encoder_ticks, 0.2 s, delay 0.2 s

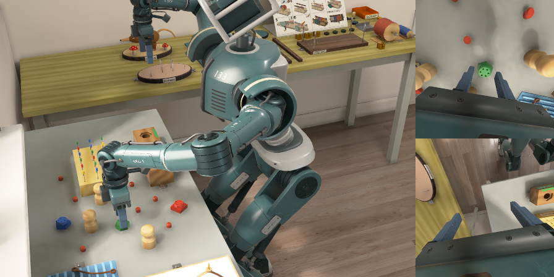R joints 55 110 -28 127 -63 106 -153, 243 -409 239, 0 0 -100, 0 100 0, 110. L joints 102 45 -114 97 97 -73 51, 481 225 35, 0 0 -100, -2 100 0, 46. Torso joints 253. Base. Camera 588 1346 970, -26 -81 -53, -95 33 -2
2678,3299,1734,3492,1337,3250,308,110,3205,2555,748,3157,3147,1218,2629,46,253,0,0,2048

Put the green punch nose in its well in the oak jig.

2678,3299,1734,3492,1337,3250,308,110,3194,2554,746,3154,3137,1228,2631,46,253,0,0,2048
